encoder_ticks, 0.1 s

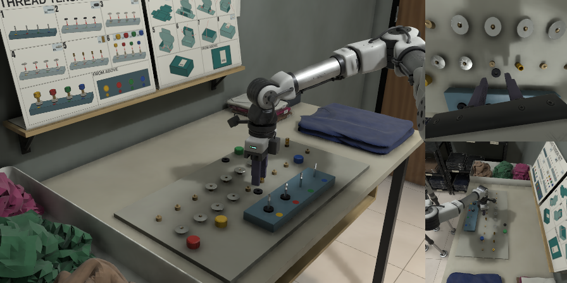R joints 51 98 -102 122 -90 75 -135, 646 58 58, 1 0 -100, 42 -91 0, 38. Torso joints 648. Base. Camera -42 793 597, 70 -59 -40, -64 -77 0
2629,3169,883,3435,1027,2899,512,38,648,0,0,2048

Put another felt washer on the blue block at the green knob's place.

2628,3166,878,3435,1022,2897,513,38,648,0,0,2048
